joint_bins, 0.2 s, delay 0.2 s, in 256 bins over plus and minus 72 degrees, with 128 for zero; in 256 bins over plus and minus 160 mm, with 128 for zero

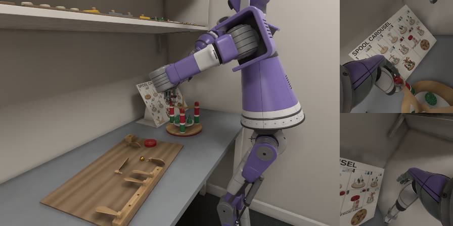R joints -52 142 43 119 46 -95 135, 490 -284 293, 27 -33 -91, 58 -70 42, 96, tips 15 -12 123, 21 106 124, 4 106 125, -13 107 122. L joints 76 23 -85 101 34 -68 62, 470 -42 157, 0 -2 -100, -93 37 -1, 20, tips 16 -30 124, 24 -66 125, 6 -66 124, -10 -41 62. Torso joints 521. Base. Camera -171 945 501, 52 -79 -33, -84 -54 -4

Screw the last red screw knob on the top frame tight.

128 128 128 128 128 128 128 255 128 128 128 128 128 128 128 128 128 128 128 128 137 128 119 118 165 143 79 14 128 128 128 128 128 128 128 127 128 128 127 127 127 128 128 128
